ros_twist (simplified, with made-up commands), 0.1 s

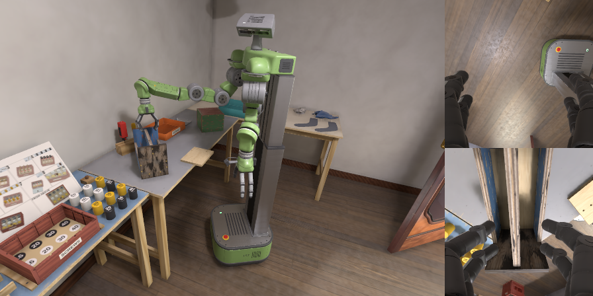R 638 -54 1057, -5 16 -99, -96 -27 0, 60, tips 18 -38 146, 18 38 147, -18 38 147, -18 -38 147. L 173 474 1001, 0 0 -100, 0 -100 0, 126, tips 18 74 147, 18 -74 147, -18 -74 147, -18 74 147. Base. Camera 424 1271 1620, -16 -87 -47, -99 16 5

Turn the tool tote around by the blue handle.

right_twist: {linear: {x: 0.019, y: -0.006, z: -0.079}, angular: {x: 0.00, y: 0.00, z: 0.00}}
right_gripper: {position: 0.051}
right_thumb: {thumb_x: 0.000, thumb_y: 0.010, thumb_z: 0.000}
right_index: {index_x: 0.000, index_y: -0.010, index_z: 0.000}
right_middle: {middle_x: 0.000, middle_y: -0.010, middle_z: 0.000}
right_ring: {ring_x: 0.000, ring_y: 0.010, ring_z: 0.000}
left_twist: {linear: {x: 0.000, y: 0.000, z: 0.000}, angular: {x: 0.00, y: 0.00, z: 0.00}}
left_gripper: {position: 0.126}
left_thumb: {thumb_x: 0.000, thumb_y: 0.000, thumb_z: 0.000}
left_index: {index_x: 0.000, index_y: 0.000, index_z: 0.000}
left_middle: {middle_x: 0.000, middle_y: 0.000, middle_z: 0.000}
left_ring: {ring_x: 0.000, ring_y: 0.000, ring_z: 0.000}
cmd_vel: {linear: {x: 0.000, y: 0.000}, angular: {z: 0.00}}
